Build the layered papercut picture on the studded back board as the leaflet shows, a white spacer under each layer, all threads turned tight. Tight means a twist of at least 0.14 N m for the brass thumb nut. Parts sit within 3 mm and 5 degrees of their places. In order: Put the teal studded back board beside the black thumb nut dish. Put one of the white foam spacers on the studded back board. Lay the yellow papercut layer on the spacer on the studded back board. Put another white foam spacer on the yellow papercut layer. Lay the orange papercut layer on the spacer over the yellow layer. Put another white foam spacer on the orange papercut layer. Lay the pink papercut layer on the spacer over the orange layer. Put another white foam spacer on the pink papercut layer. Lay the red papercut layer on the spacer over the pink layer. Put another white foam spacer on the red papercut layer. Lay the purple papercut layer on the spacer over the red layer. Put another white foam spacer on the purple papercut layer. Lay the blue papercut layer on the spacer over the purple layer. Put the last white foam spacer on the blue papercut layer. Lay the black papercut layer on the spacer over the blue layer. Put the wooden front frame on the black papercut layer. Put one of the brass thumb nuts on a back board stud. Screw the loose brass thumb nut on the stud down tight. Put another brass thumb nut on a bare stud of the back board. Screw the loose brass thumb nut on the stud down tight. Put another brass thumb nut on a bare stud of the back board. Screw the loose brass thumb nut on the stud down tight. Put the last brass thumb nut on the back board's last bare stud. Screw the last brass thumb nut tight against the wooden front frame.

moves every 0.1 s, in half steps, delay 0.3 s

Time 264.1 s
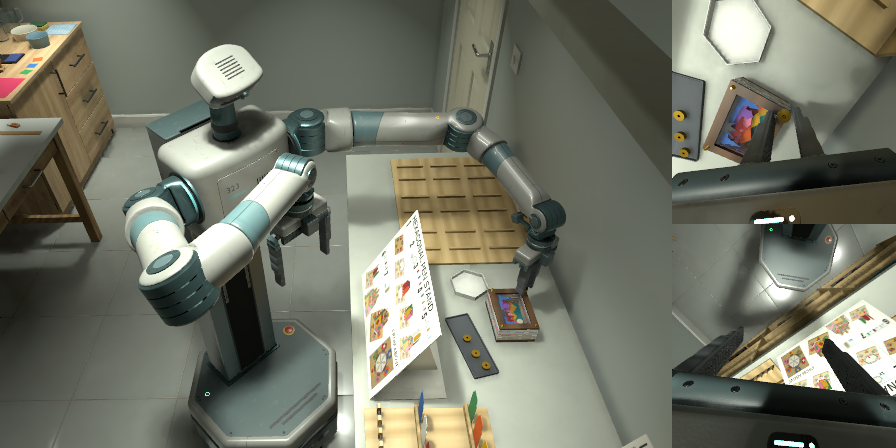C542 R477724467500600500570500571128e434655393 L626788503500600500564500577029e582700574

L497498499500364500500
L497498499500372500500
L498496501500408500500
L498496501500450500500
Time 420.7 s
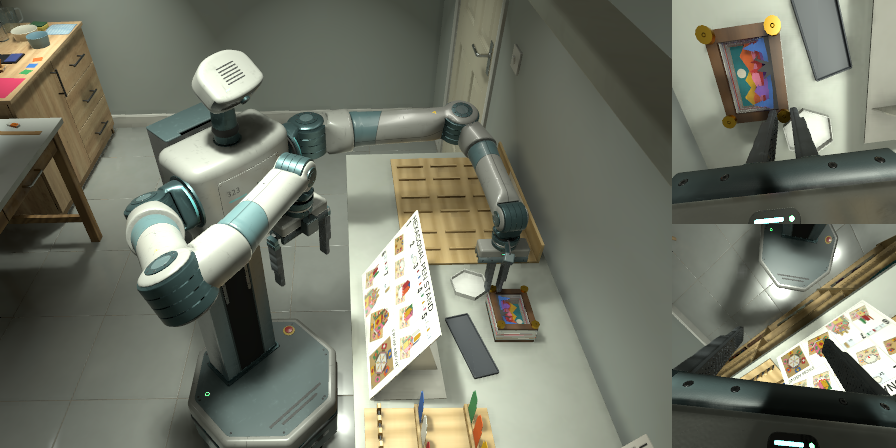C542 R476724467500600500570500571128e433657394 L604788504500600500400500499021e581700583

L498510501500636500500
L498510501500638500500
L498510501500640500500e502502492
L497510499500640500500
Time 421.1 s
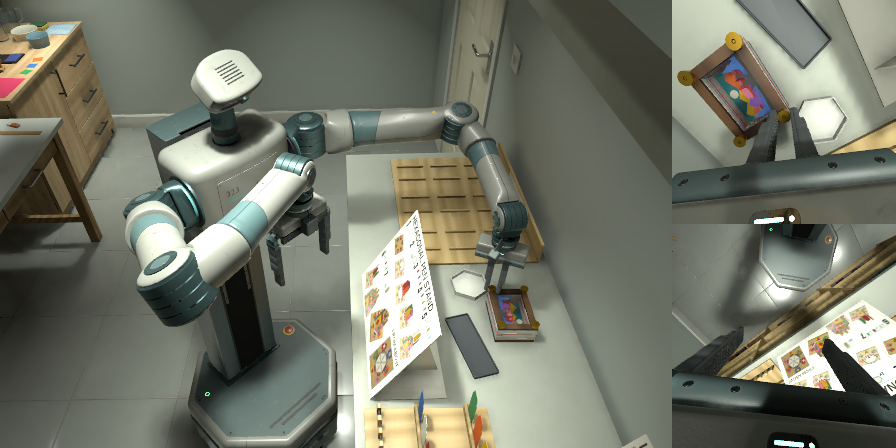C542 R476724467500600500570500571128e434657394 L604788504500600500414500550021e581700583

L497510499500640500500
L497510499500640500500
L498510501500640500500e502506492
L498510501500640500500e501500494
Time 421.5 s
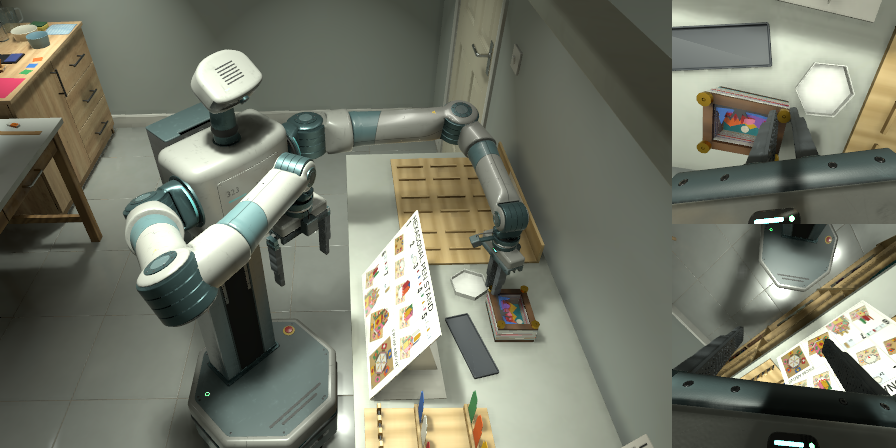C542 R476724467500600500570500571128e434657394 L604788504500600500475500597021e581700583

L498510501500640500500
L498510501499640498500
L498510501499640498500
L498510501499640498500e501502494
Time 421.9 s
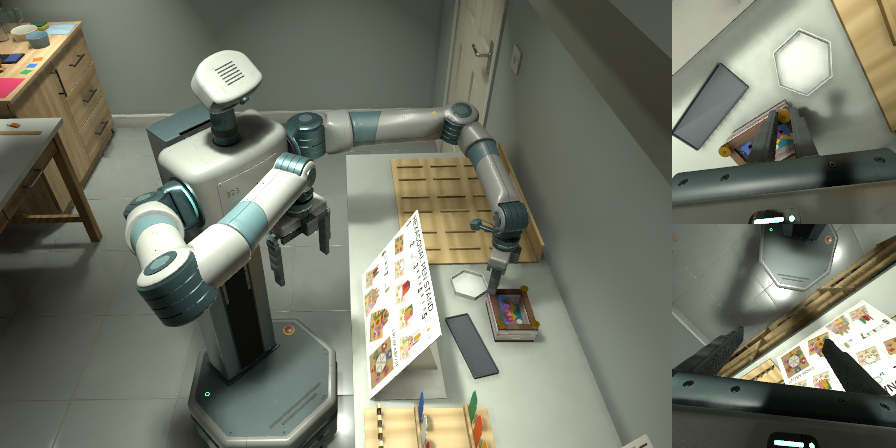C542 R476724467500600500570500571128e433657394 L604788504499600500560500580021e581700583

L498510501500640500500
L498510501502640499500
L498512501502640499500
L498512501500640500500e501504494
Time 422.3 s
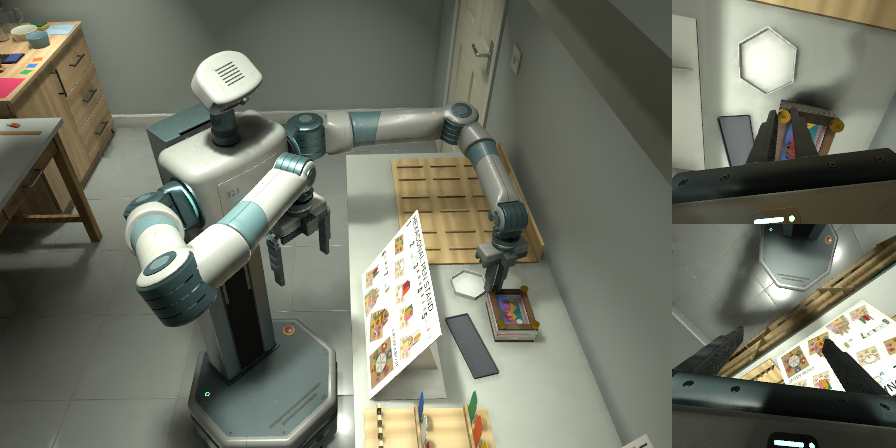C542 R476723467500600500570500571128e433657394 L604788504500600500597500522021e581700583

L498512501500640500500
L498512501500640500500
L498512501500640500500
L498512501500640500500e501502497
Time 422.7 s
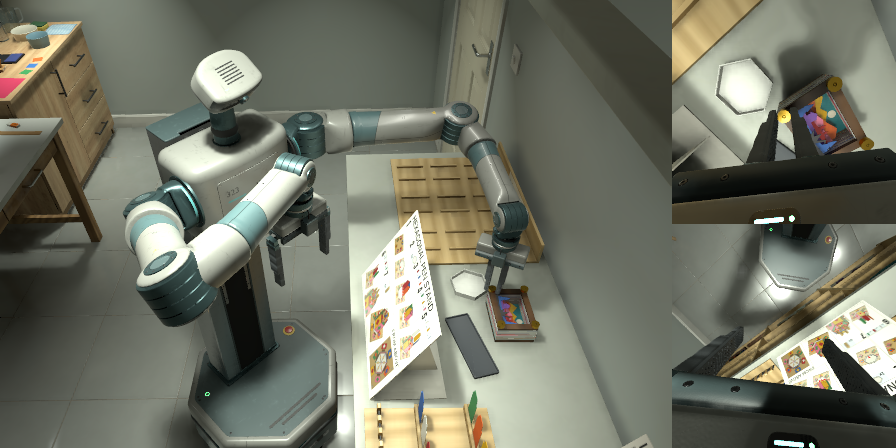C542 R476724467500600500570500571128e434657394 L604788504500600500584500446021e581700583

L498512501500640500500
L498512501500640500500
L498512501500640500500
L498512501500640500500e501504497
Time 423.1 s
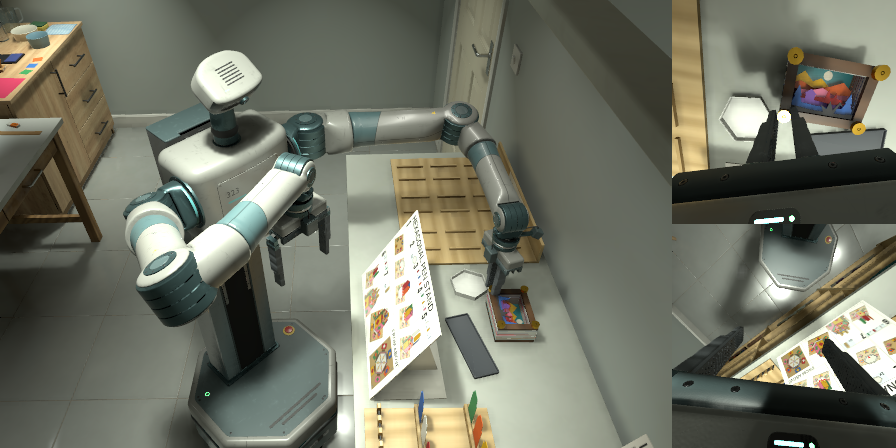C542 R476724467500600500570500571128e433657394 L604788504500600500520500402021e581700583

L498512501498640501500e501500497
L498512501498640501500
L498512501500624500500
L498512501500582500500
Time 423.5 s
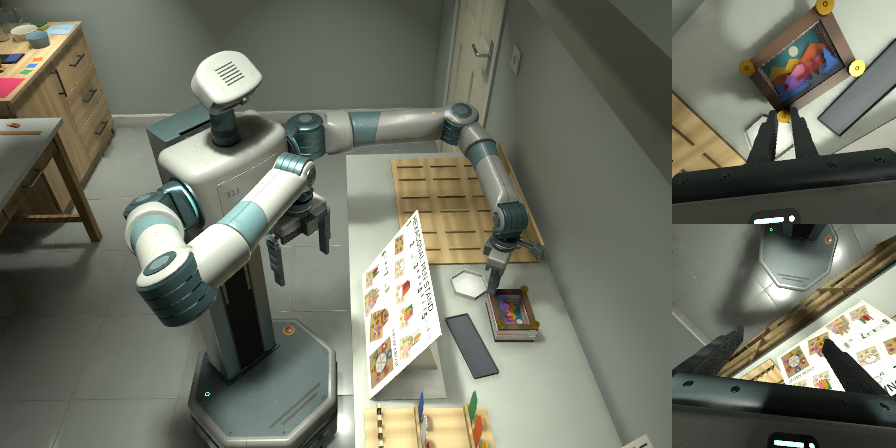C542 R476724467500600500570500571128e433657394 L604788504500600500436500423021e581700582

L498512501500542500500
hold
hold
hold
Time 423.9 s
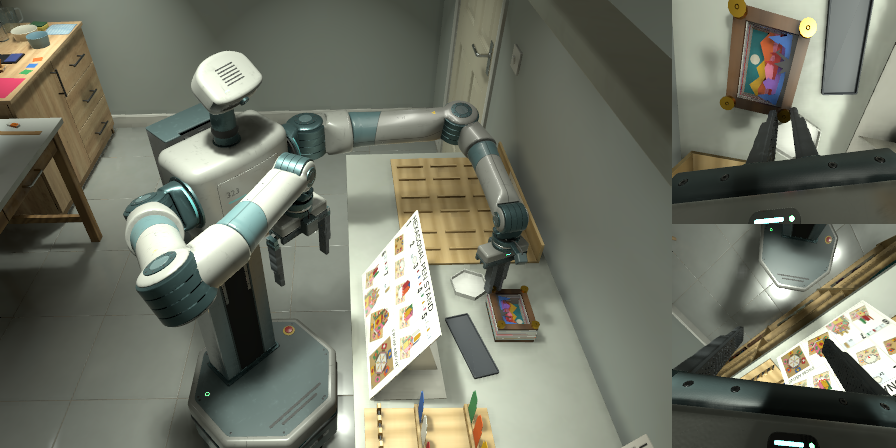C542 R476724467500600500570500571128e433657394 L604788504500600500405500468021e581700583

L498504501500500500510
L498498501500500500508
L497492499
L496486501499492498500
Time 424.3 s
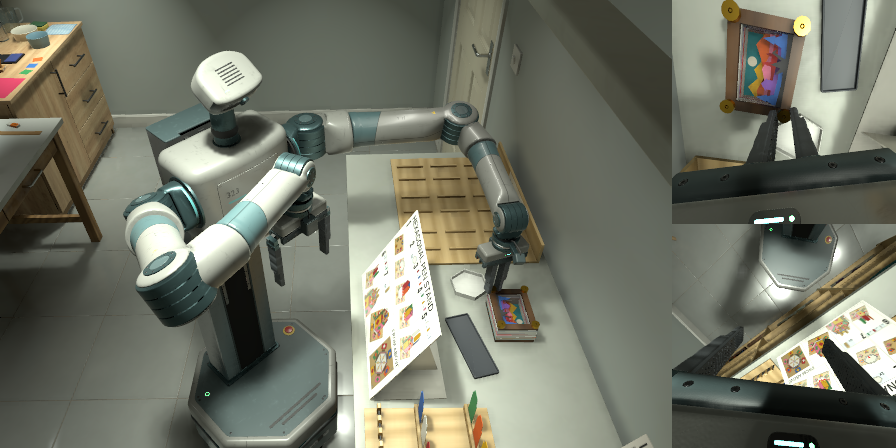C542 R476724467500600500570500571128e433657394 L604788504500600500405500470021e581700583

L494490502499454498500
L496494501500408500500e501496494
L497498499500374500500
L499500498500360500500
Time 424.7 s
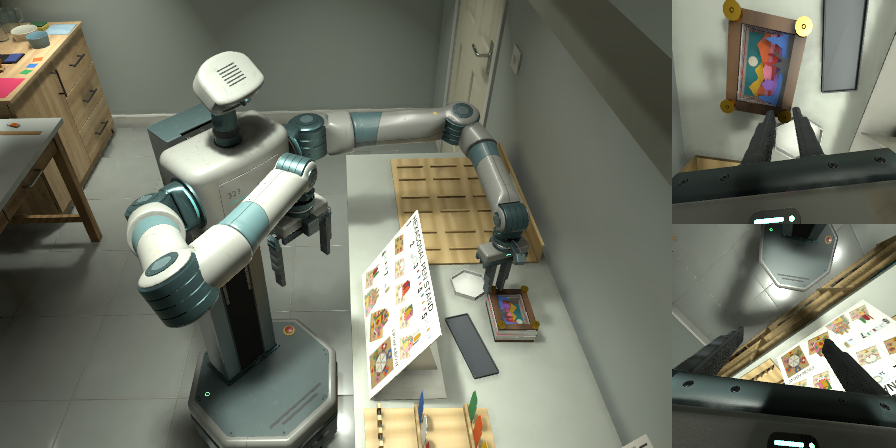C542 R477724466500600500570500571128e433657394 L604788504500600500405500467029e581700583

L497500499500356500500
L497498499500356500500e501500494
L497496502500354500500
L497496499500354500500
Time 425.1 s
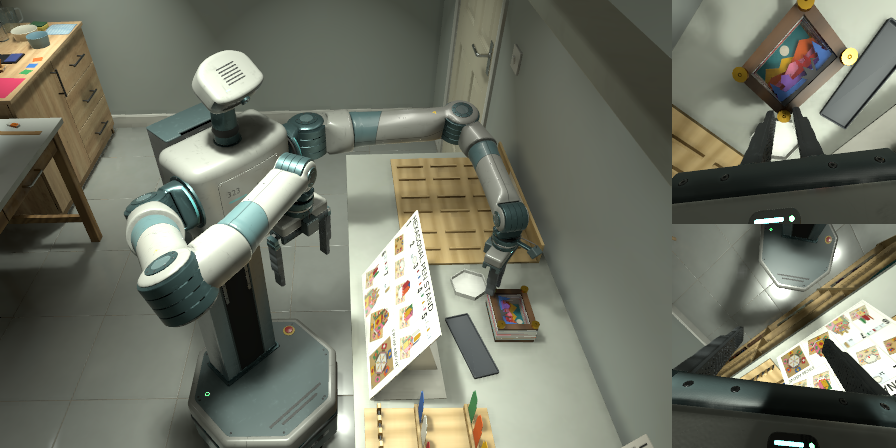C542 R477724466500600500570500571128e433657394 L604788504500600500457500410029e581700583

L497498499500354500500e502500492
L497498499500356500500
L498498501500356500500
L497498499500356500500e501500494
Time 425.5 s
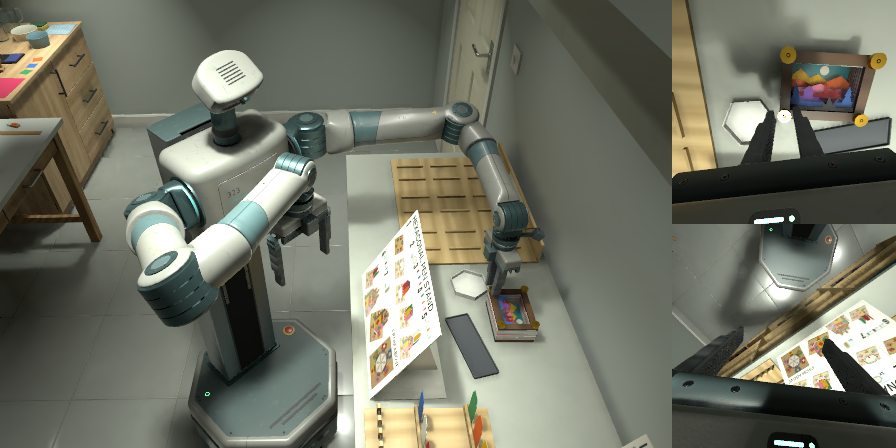C542 R477724467500600500570500571128e433657394 L604788504500600500529500404029e581700583

L497498502500354500500
L497498499500354500500
L497496499500354500500e502500492
L497498499500356500500
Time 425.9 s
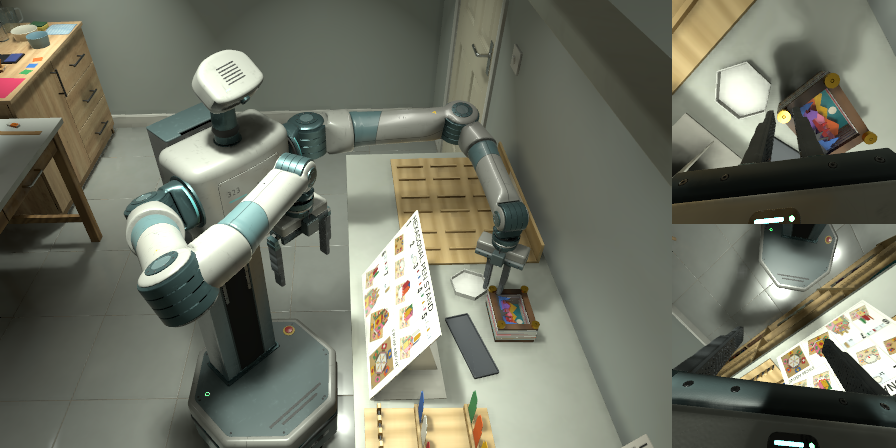C542 R477724467500600500570500571128e433657394 L604788504500600500590500457029e581700583

L497498499500356500500
L497498499500356500500e502500492
L498496501500354500500
L498496501500354500500
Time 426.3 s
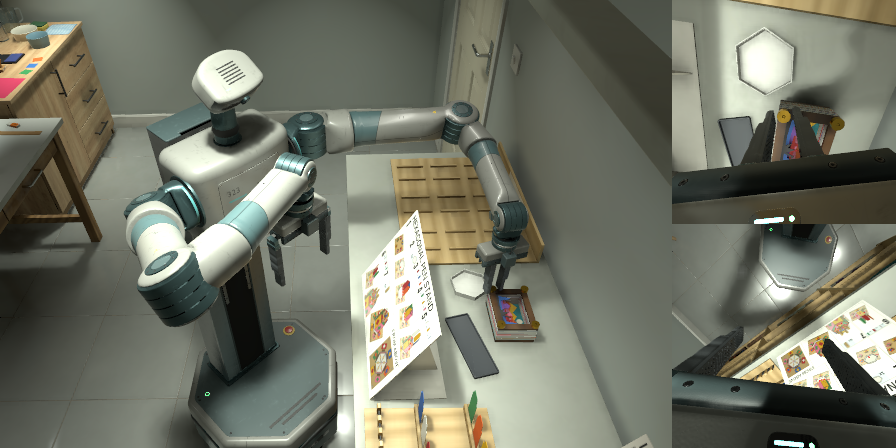C542 R477724467500600500570500571128e433657394 L604788504500600500593500538029e581700583

L497496502500354500500e501500494
L496498501500356500500
L496498501500356500500
L497498499498362501500e501502494
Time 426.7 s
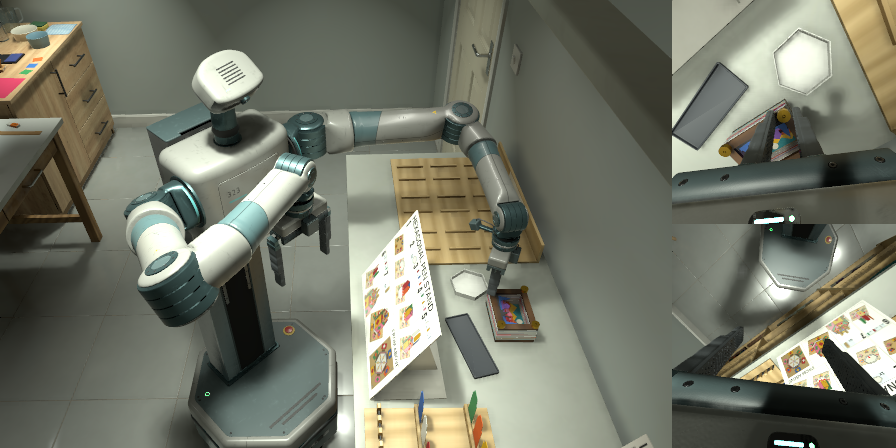C542 R477724467500600500570500571128e433657394 L604788504500600500534500594029e581700583

L498498501498400501500
hold
L497498499500482500500
hold
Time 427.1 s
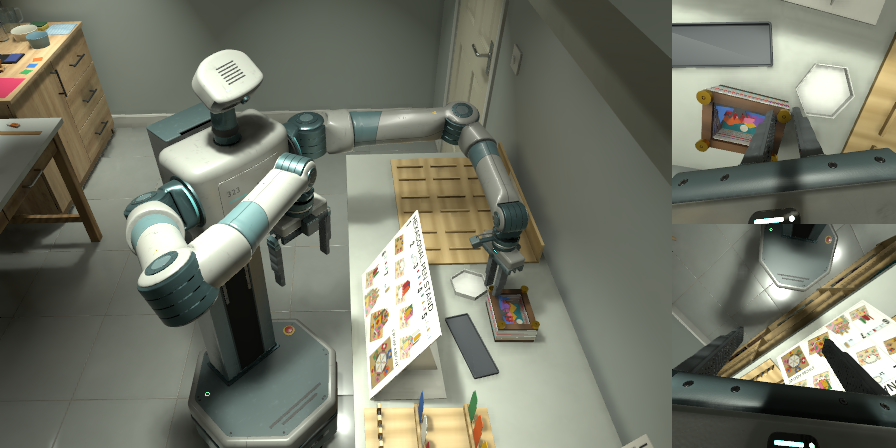C542 R477724466500600500570500571128e433657394 L604788504500600500449500586029e581700583

hold
hold
L496496501500500500471
hold
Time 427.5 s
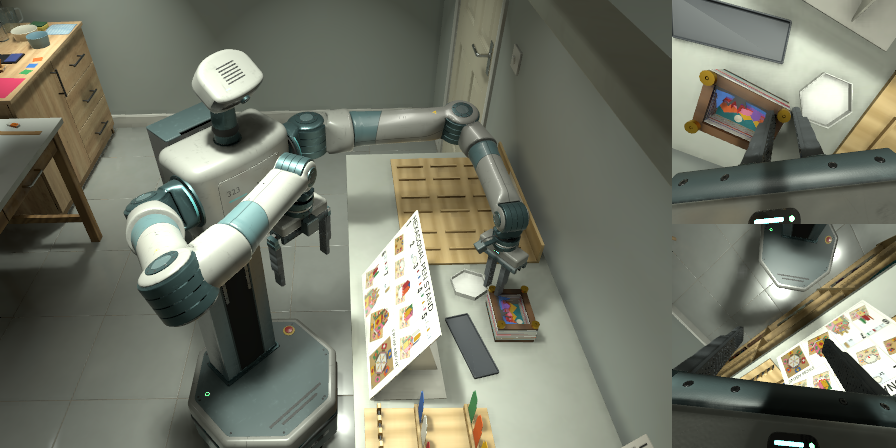C542 R477724467500600500570500571128e434657394 L604788504500600500442500582029e581700583

hold
hold
L498500501
L498506501
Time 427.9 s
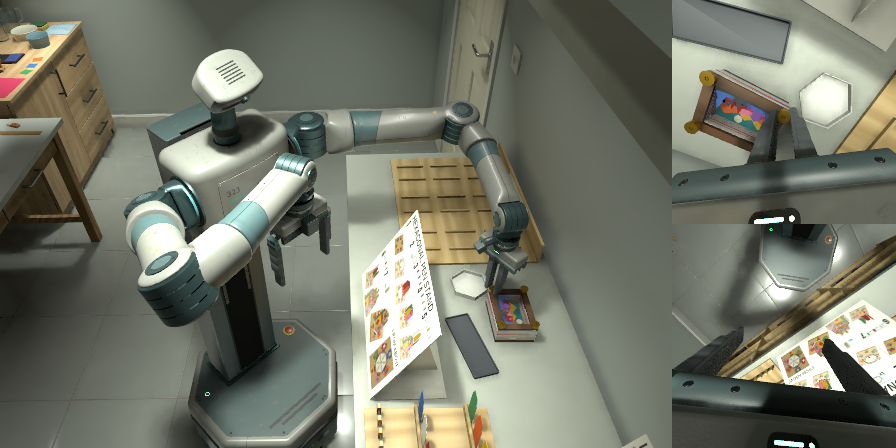C542 R477724467500600500570500571128e434657394 L604788504500600500442500582019e581700583

L498510501500524500500
L498510501500564500500
L498510501500602500500e502502492
L498510501500624500500
L498510501500632500500
L498510501500634500500
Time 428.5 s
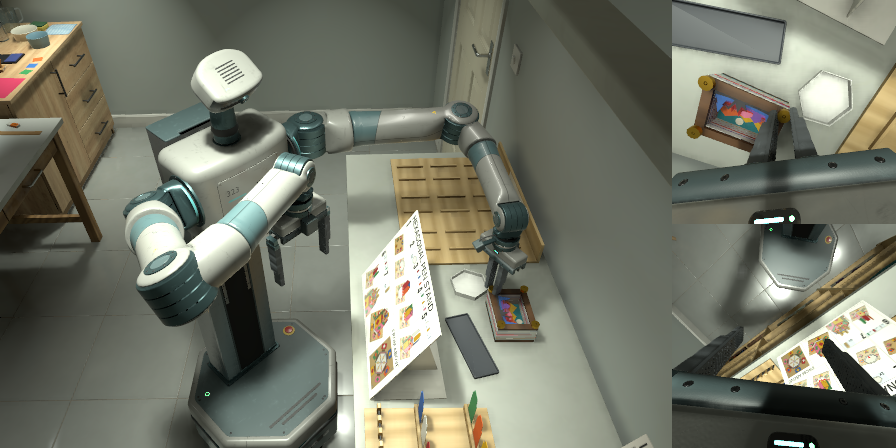C542 R476724467500600500570500571128e434657394 L604788504500600500459500591019e581700583

L498510501500634500500e501502494
L498510501500634500500
L498510501499634498500
L498510501499634498500
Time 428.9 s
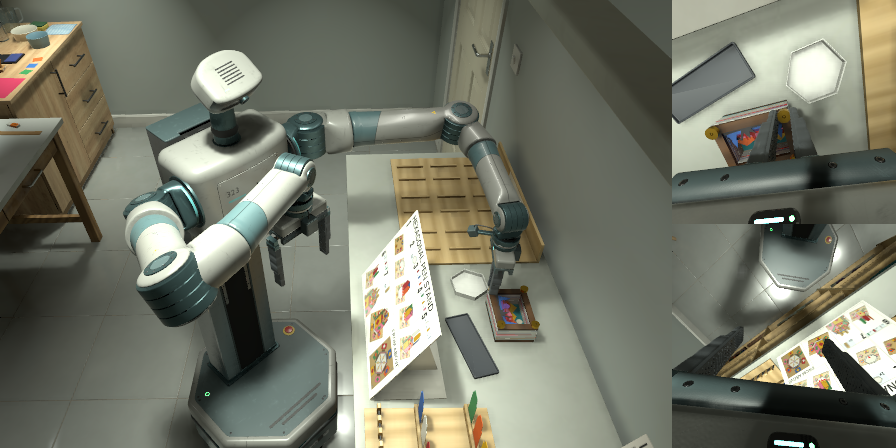C542 R476724467500600500570500571128e434657394 L604788504499600500531500595019e581700583

L498510501499634498500e501504497
L498510501500634500500e502500492
L498510501502634499500
L498510501502634499500
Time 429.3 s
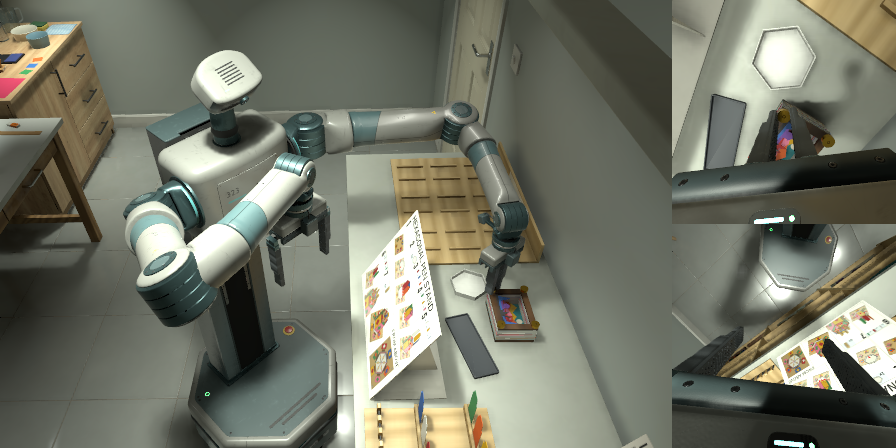C542 R476724467500600500570500571128e433657394 L604788504500600500583500555019e581700583

L498510501502634499500
L498508501500634500500e501502494
L498508501500636500500
L498508501500636500500
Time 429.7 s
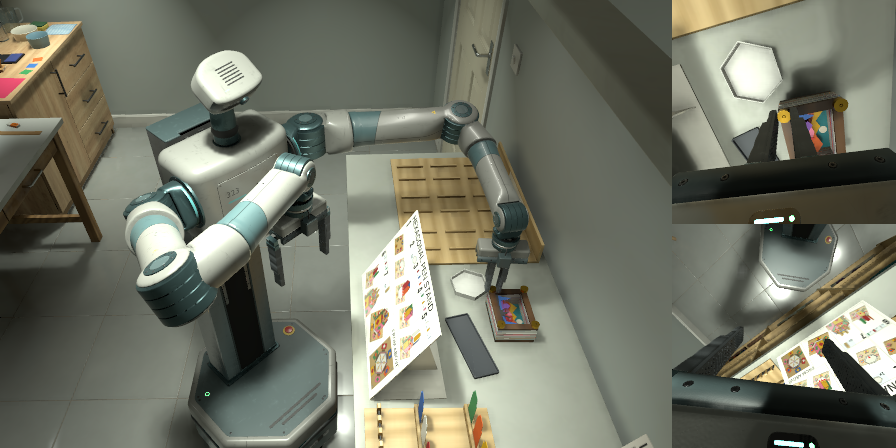C542 R476724467500600500570500571128e433657394 L604788504500600500596500473019e581700583

L498508501500634500500
L498508501500634500500e501502497
L498508501500634500500
L498508501500634500500
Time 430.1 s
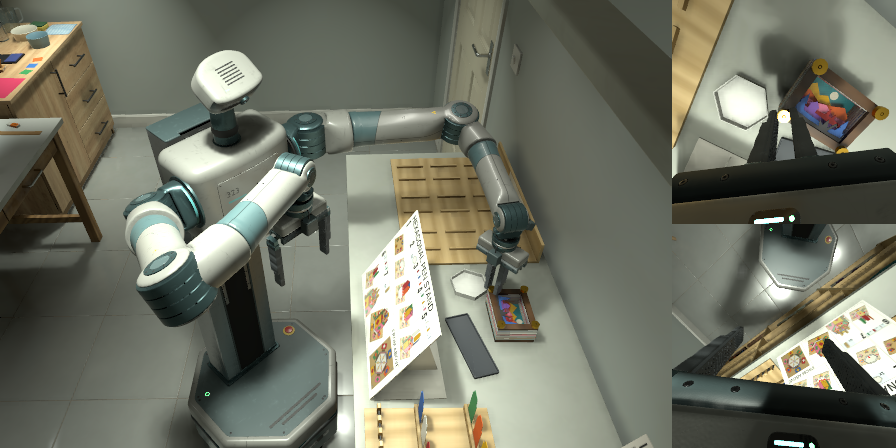C542 R476724467500600500570500571128e433657394 L604788504500600500558500419019e581700583

L498508501500612500500
L498508501500572500500
hold
hold
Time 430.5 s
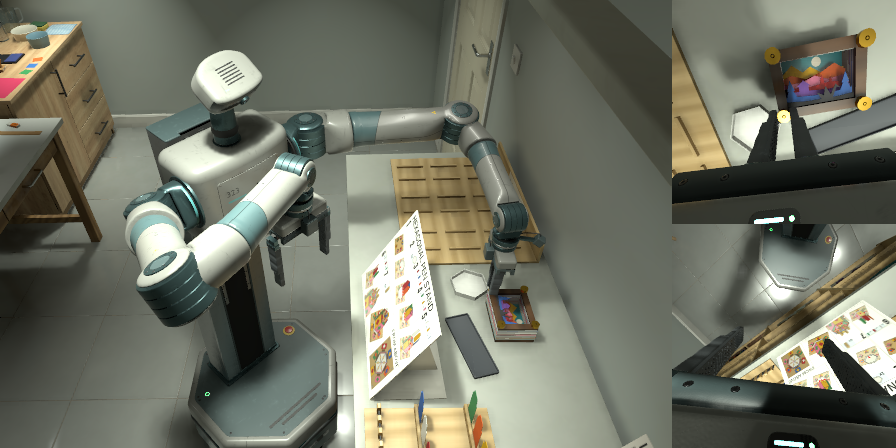C542 R476724467500600500570500571128e433657394 L604788504500600500486500401019e581700583

hold
hold
L498508501501508502500
L498506501502516503500
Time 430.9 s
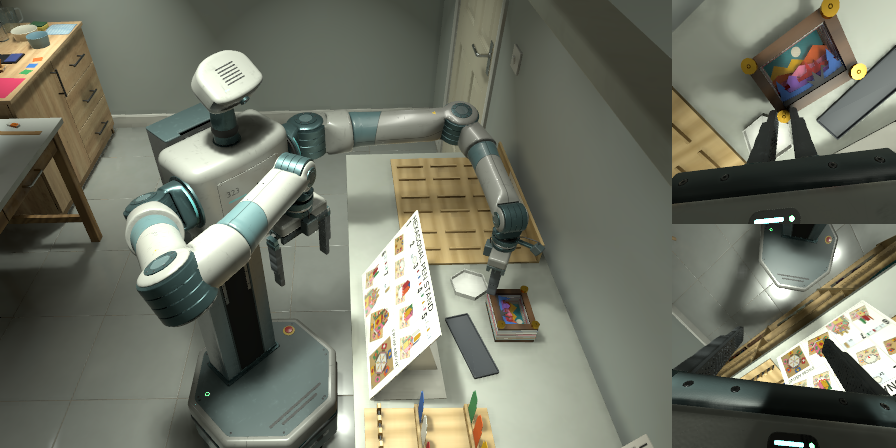C542 R476724467500600500570500571128e433657394 L604788504500600500456500410019e581700583

L498504501504522502500
L498504501504522502500
L498502501504516502500
hold
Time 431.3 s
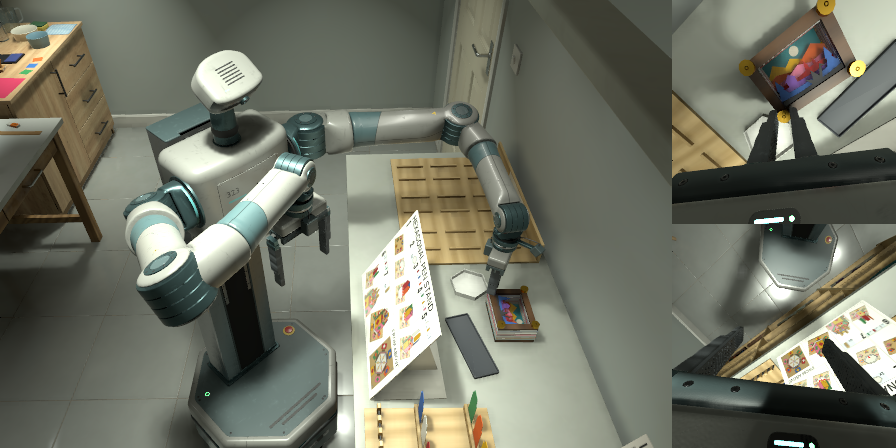C542 R476724467500600500570500571128e433657394 L604788504499600501450500413019e582700582

hold
hold
hold
L498502501502506499500
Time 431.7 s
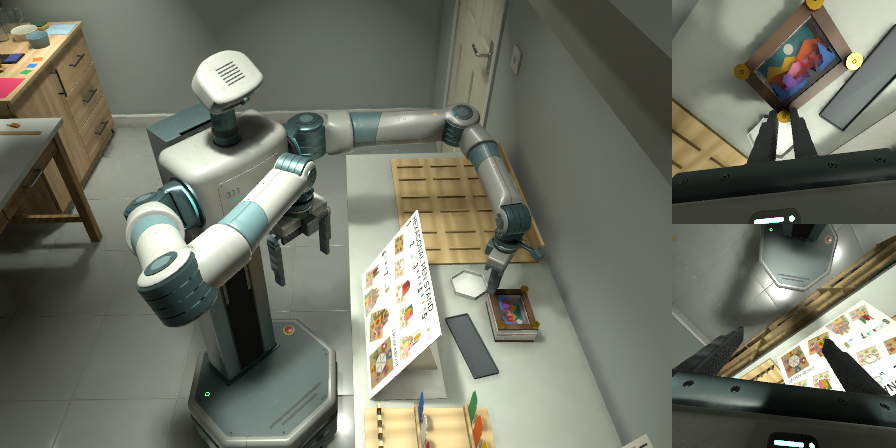C542 R476724467500600500570500571128e433657394 L604788504498600503444501417019e582700581

L498502501503508501500e501496490
L498502501503508501500
hold
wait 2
L497502499500506500500
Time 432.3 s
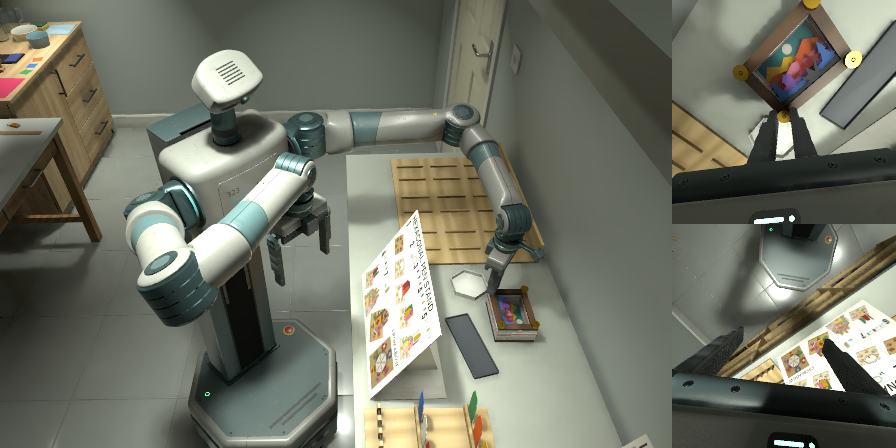C542 R477723467500600500571500571128e434656394 L604788504497600503442501419019e582700580

L497500499500508500500
L497500499500508500500
hold
hold
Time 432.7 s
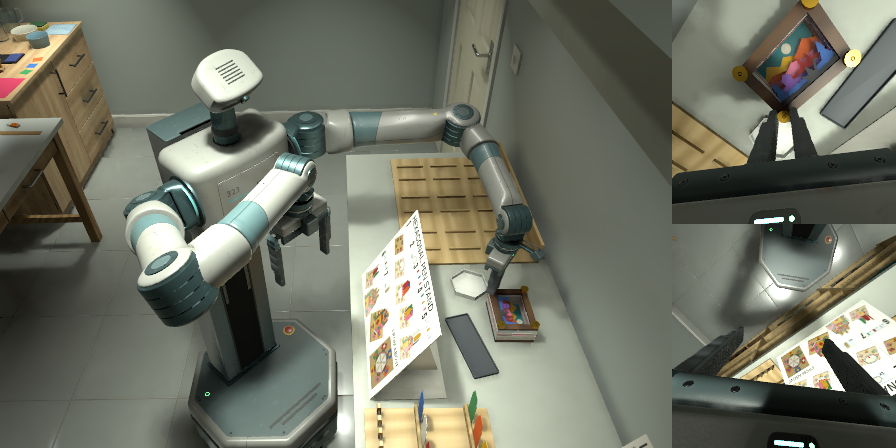C542 R477724467500600500570500571128e434657394 L604788504497600503440501420019e582700580

hold
L496498501496502498500
L496498501492502496510
L497496499492502496508
L498494501495500496506
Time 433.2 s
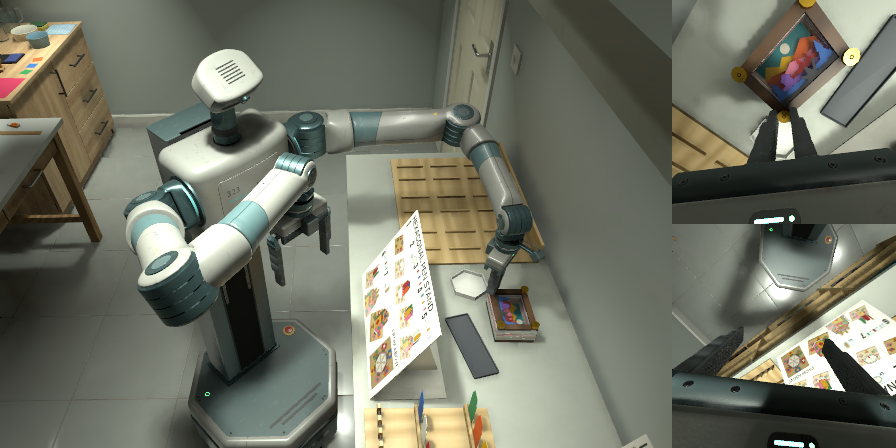C542 R477724467500600500570500571128e434657394 L604788504497600503439501421019e582700580

L498494501
L497492499
L496476501
L492454505500500500540
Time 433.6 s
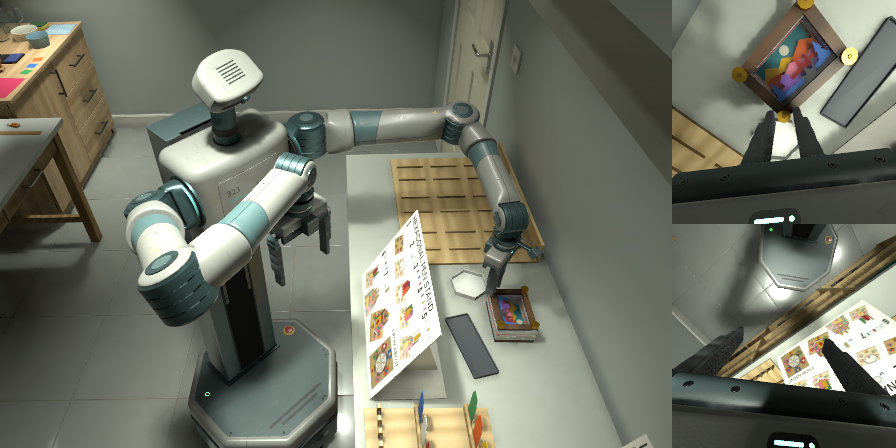C542 R477724467500600500570500571128e434656394 L604788504499600500438500421031e581700583

L480422518500500500540
L467400529500500500540e492460539
L455388541500500500540e488454551
L451388546500500500528
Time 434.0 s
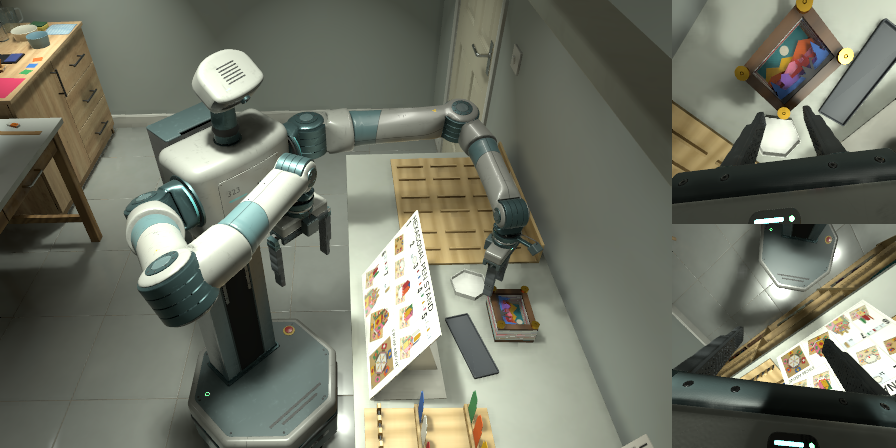C542 R477724466500600500570500571128e434656394 L603782504500600500439500421070e581697585

L457404540
L465428530
L478458517
hold
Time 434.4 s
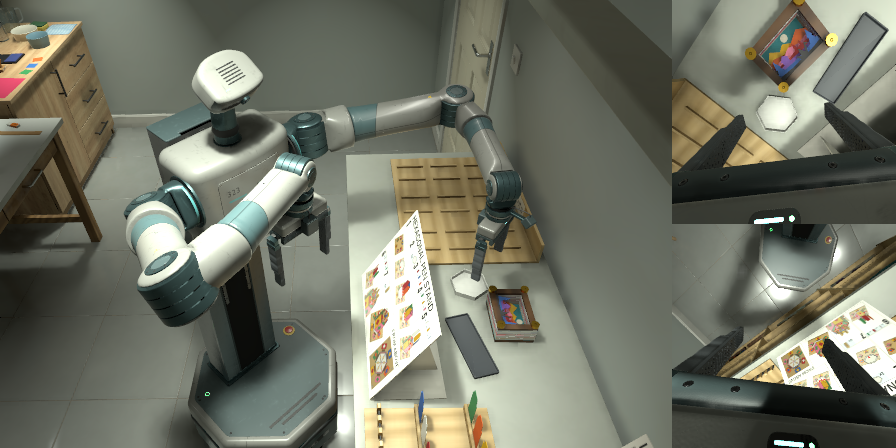C542 R476724467500600500570500571128e433657394 L597764511500600499439499421128e579690595

hold
hold
hold
hold
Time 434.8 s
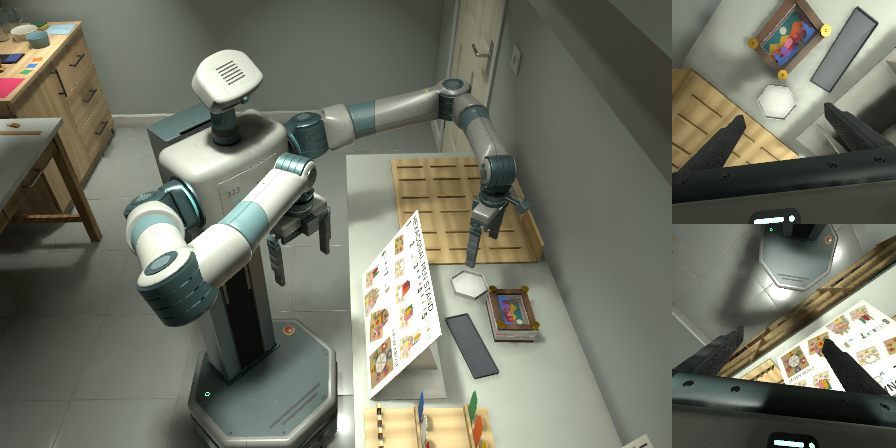C542 R477724467500600500570500571128e433657394 L594760513500600499439499421128e578689597

hold
hold
hold
hold
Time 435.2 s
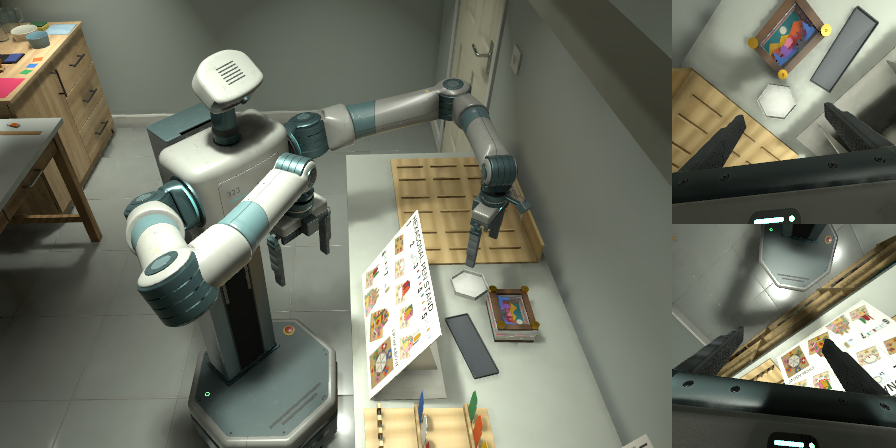C542 R477724467500600500570500571128e433657394 L594759513500600499439499421128e578689597

hold
hold
hold
hold
